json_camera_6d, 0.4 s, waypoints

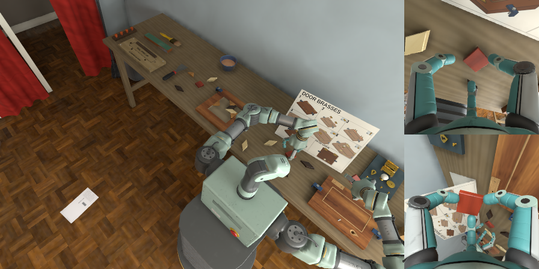R 742 230 1148, 26 -14 96, -89 35 29, 48, tips 0 -33 136, 28 15 133, -27 15 133. L 500 95 1329, -5 56 83, 99 -11 13, 70, tips 0 43 146, 37 -22 146, -38 -22 145. Base. Camera 1995, 4 -56 -83
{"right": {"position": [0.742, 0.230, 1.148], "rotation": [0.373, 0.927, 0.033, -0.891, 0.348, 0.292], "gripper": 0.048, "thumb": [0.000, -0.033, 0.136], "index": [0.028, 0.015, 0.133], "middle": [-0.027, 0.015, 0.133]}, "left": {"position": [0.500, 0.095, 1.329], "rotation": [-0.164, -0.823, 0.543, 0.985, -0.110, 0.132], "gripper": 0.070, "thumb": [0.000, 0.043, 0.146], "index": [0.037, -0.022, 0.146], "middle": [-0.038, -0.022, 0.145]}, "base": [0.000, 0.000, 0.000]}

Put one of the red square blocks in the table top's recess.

{"right": {"position": [0.745, 0.234, 1.144], "rotation": [0.402, 0.911, 0.088, -0.872, 0.352, 0.339], "gripper": 0.033, "thumb": [0.000, -0.026, 0.133], "index": [0.018, 0.010, 0.128], "middle": [-0.018, 0.011, 0.129]}, "left": {"position": [0.508, 0.106, 1.333], "rotation": [-0.108, -0.825, 0.555, 0.993, -0.065, 0.097], "gripper": 0.070, "thumb": [0.000, 0.043, 0.146], "index": [0.037, -0.021, 0.146], "middle": [-0.037, -0.022, 0.145]}, "base": [0.000, 0.000, 0.000]}
